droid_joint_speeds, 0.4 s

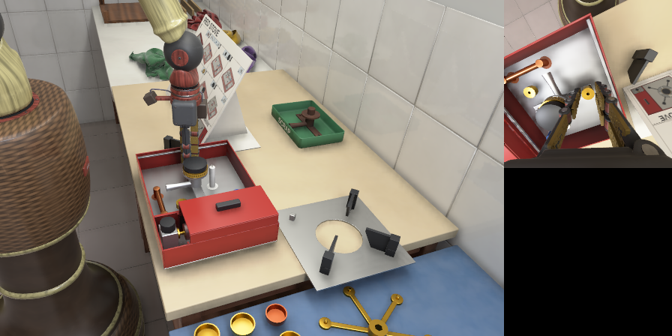R joints 12 9 42 104 0 25 -4, 472 -92 54, 0 0 -100, 14 99 0, 31. Torso joints 250. Base. Camera 473 -925 632, 15 80 -58, 99 -15 5

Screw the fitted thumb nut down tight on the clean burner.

[0.00, 0.00, 0.00, 0.00, 0.01, 0.01, -2.22, 0.77, 0.000, 0.000, 0.000, 0.000]
